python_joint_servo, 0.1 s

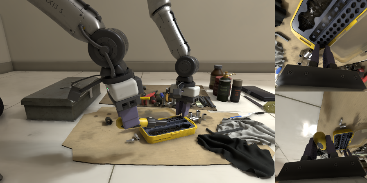R joints -26 14 -27 78 6 -38 -24, 123 -168 134, 13 16 -98, -77 63 0, 27. L joints -6 -11 8 37 -11 -32 80, 177 120 48, -1 -9 -100, -99 17 0, 14. Torso joints 24. Base. Camera 331 -479 322, -48 82 -31, 86 50 -1
right.servo_j([-0.450, 0.245, -0.477, 1.368, 0.101, -0.667, -0.425])
right.gripper.move(0.027)
left.servo_j([-0.097, -0.196, 0.136, 0.653, -0.185, -0.563, 1.403])
left.gripper.move(0.014)
torso.move(0.024)
base.move(0.000, 0.000, 0.000)

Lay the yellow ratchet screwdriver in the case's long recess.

right.servo_j([-0.452, 0.242, -0.477, 1.367, 0.097, -0.665, -0.424])
right.gripper.move(0.000)
left.servo_j([-0.204, -0.196, 0.115, 0.873, -0.124, -0.646, 1.342])
